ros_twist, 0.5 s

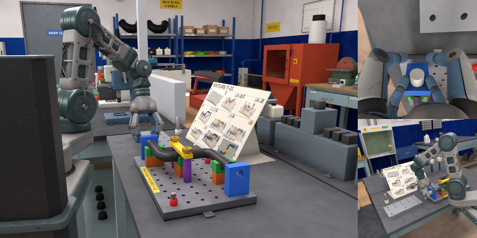R 331 -282 87, -27 -6 -96, -52 -83 20, 58, tips 0 -38 158, 38 0 158, 0 39 158, -38 0 158. Base. Camera -761 -294 401, 97 -10 -22, -11 -99 -1

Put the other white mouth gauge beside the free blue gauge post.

twist: {linear: {x: 0.033, y: 0.006, z: 0.038}, angular: {x: 0.00, y: 0.00, z: 0.00}}
gripper: {position: 0.058}
thumb: {thumb_x: 0.000, thumb_y: 0.000, thumb_z: 0.000}
index: {index_x: 0.000, index_y: 0.000, index_z: 0.000}
middle: {middle_x: 0.000, middle_y: -0.003, middle_z: 0.000}
ring: {ring_x: 0.000, ring_y: 0.000, ring_z: 0.000}
cmd_vel: {linear: {x: 0.000, y: 0.000}, angular: {z: 0.000}}
